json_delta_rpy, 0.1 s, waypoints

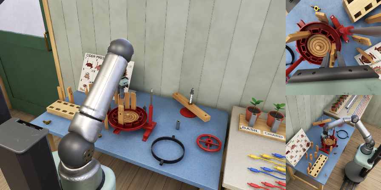R 607 150 176, 0 0 -100, 50 87 0, 22. Base. Camera -349 -397 832, 79 33 -51, 40 -92 2

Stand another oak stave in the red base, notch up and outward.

{"arm": {"position": {"x": 1.2, "y": 3.3, "z": 34.0}, "rotation": {"roll": -0.2, "pitch": -0.3, "yaw": 0.1}, "grip": 0.31}, "base": {"forward": 0.0, "left": 0.7, "turn_left": 0.0}}
